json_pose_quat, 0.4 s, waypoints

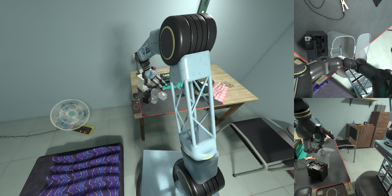R 657 172 920, -16 -33 -93, -39 -84 37, 0, tips 0 -13 157, 30 108 169, 0 9 160, -30 108 169. Base. Head 2 48. Camera 19 207 1495, 67 2 -74, 3 -100 0
{"arm": {"position": [0.657, 0.172, 0.920], "rotation": [0.183, 0.959, -0.211, -0.041], "gripper": 0.000, "thumb": [0.000, -0.013, 0.157], "index": [0.030, 0.108, 0.169], "middle": [0.000, 0.009, 0.160], "ring": [-0.030, 0.108, 0.169]}, "base": [0.000, 0.000, 0.000], "head": [0.034, 0.839]}

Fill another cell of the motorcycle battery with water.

{"arm": {"position": [0.661, 0.180, 0.888], "rotation": [0.234, 0.948, -0.209, -0.050], "thumb": [0.000, -0.010, 0.155], "index": [0.030, 0.109, 0.169], "middle": [0.000, 0.005, 0.159]}, "head": [0.035, 0.839]}
